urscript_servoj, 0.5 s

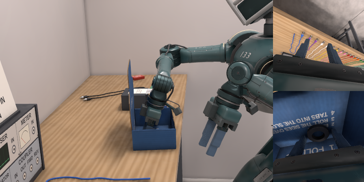R joints 88 13 -97 98 -113 81 -93, 471 17 21, 34 1 -94, -2 100 0, 74. L joints 130 113 -102 139 -96 98 -144, 297 421 152, 41 7 -91, -19 98 -1, 51. Torso joints 293. Base. Camera 430 1413 595, 4 -96 -28, -100 -3 -5
servoj([1.5318, 0.2303, -1.6906, 1.7126, -1.9750, 1.4178, -1.6271]) # right
rq_move(83) # right
servoj([2.2621, 1.9721, -1.7737, 2.4307, -1.6715, 1.7104, -2.5054]) # left
rq_move(137) # left
set_torso([0.293])
set_base([0.000, 0.000, 0.0000])

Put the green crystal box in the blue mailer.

servoj([1.5905, 0.2385, -1.6424, 1.7279, -1.9077, 1.4678, -1.6448]) # right
